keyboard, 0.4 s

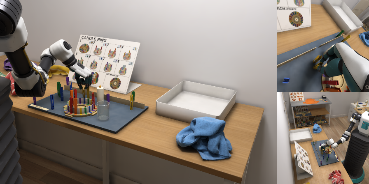R -255 496 1350, -7 99 14, 100 7 6, 1, tips 15 35 125, 16 59 126, 7 43 74, -10 40 66, -21 39 60. Base. Camera 586, 1 36 93, 100 -3 0

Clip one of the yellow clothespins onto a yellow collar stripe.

> f1 x1 thumb 2 13 -6 index 2 -13 -6 middle 0 0 -2 ring 0 0 -3 little 0 0 -2
